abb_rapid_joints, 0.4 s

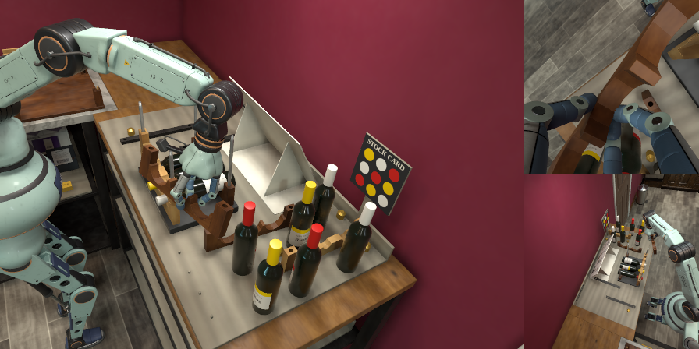R joints 51 46 52 -9 89 -71, 342 -501 248, -29 -1 -96, 89 36 -27, 12, tips 0 -25 146, 2 6 145, -8 6 143. Torso joints 311. Base. Camera 112 -1079 868, 45 61 -65, 85 -51 11
MoveAbsJ [50.7,45.9,51.6,-9.4,89.2,-71.3], vmax, fine, tool0;
g_MoveTo 11.7;
Set_thumb [0.0,-25.3,145.8];
Set_index [1.6,6.2,145.0];
Set_middle [-7.8,6.2,142.7];
Set_torso [311.1];
Set_base [0.0,0.0,0.0];

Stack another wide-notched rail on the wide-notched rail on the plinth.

MoveAbsJ [44.6,40.6,49.9,-11.7,100.4,-65.5], vmax, fine, tool0;
g_MoveTo 27.8;
Set_thumb [0.0,7.7,126.5];
Set_index [-30.0,-17.6,109.1];
Set_middle [21.2,-12.4,115.1];
